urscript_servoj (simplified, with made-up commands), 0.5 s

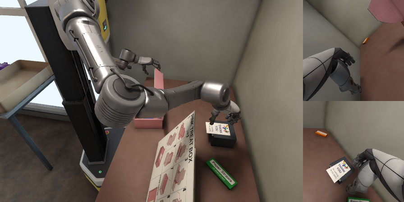R joints 30 67 -54 102 51 -40 40, 626 -379 980, -6 11 -99, 98 20 -4, 69, tips 12 8 134, 24 94 136, 7 93 135, -11 94 131. L joints -34 16 -26 111 -55 -25 52, 370 236 873, 42 15 -90, -91 13 -40, 77, tips 11 -4 134, 25 -98 136, 7 -98 135, -11 -98 132. Torso joints 916. Base. Camera 292 -891 1551, 4 76 -65, 100 -7 -1
right: servoj([0.5315, 1.1758, -0.9343, 1.7853, 0.8859, -0.6914, 0.6924])
right: rq_move(86)
right: set_thumb([0.012, 0.008, 0.134])
right: set_index([0.024, 0.094, 0.136])
right: set_middle([0.007, 0.093, 0.135])
right: set_ring([-0.011, 0.094, 0.131])
left: servoj([-0.5900, 0.2778, -0.4573, 1.9432, -0.9558, -0.4355, 0.9130])
left: rq_move(65)
left: set_thumb([0.011, -0.004, 0.134])
left: set_index([0.025, -0.098, 0.136])
left: set_middle([0.007, -0.098, 0.135])
left: set_ring([-0.011, -0.098, 0.132])
set_torso([0.916])
set_base([0.000, 0.000, 0.0000])

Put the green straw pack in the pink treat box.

right: servoj([0.5946, 1.1510, -1.0243, 1.3925, 1.5499, -0.4871, -0.1457])
right: set_index([0.025, 0.094, 0.136])
right: set_middle([0.007, 0.094, 0.135])
left: servoj([-0.5908, 0.2775, -0.4565, 1.9433, -0.9566, -0.4341, 0.9138])
left: set_thumb([0.011, -0.005, 0.134])
left: set_index([0.025, -0.097, 0.136])
left: set_middle([0.006, -0.098, 0.135])
left: set_ring([-0.012, -0.097, 0.132])
set_base([0.000, 0.000, 0.0001])
